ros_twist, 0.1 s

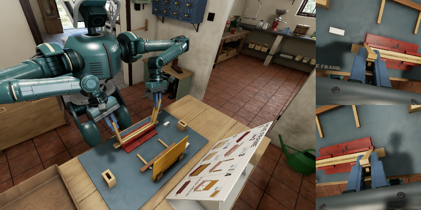R 391 -164 170, 35 16 -92, -7 -98 -19, 9. L 411 87 169, 33 -20 -92, -8 -98 19, 9. Base. Camera 811 -415 648, -50 63 -60, 75 66 7

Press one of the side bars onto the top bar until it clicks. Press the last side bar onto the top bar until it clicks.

right_twist: {linear: {x: 0.014, y: 0.005, z: -0.020}, angular: {x: 0.01, y: 0.00, z: -0.09}}
right_gripper: {position: 0.000}
left_twist: {linear: {x: -0.006, y: 0.005, z: -0.010}, angular: {x: 0.00, y: 0.00, z: 0.00}}
left_gripper: {position: 0.000}
cmd_vel: {linear: {x: 0.000, y: 0.000}, angular: {z: 0.00}}
